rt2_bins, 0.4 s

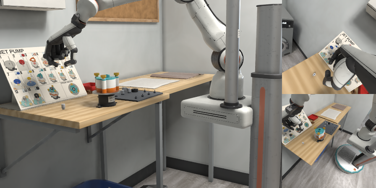R 520 577 1034, -1 0 -100, 84 54 -1, 13, tips 24 42 155, 25 91 157, 8 61 105, -14 58 94, -31 55 84. Base. Camera -778 1357 1174, 71 -68 -18, -70 -72 -2

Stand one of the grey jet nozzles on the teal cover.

0 128 128 128 128 128 128 136 128 98 146 125 163 145 128 128 128 128 128 128 128 128 128 128 128 128
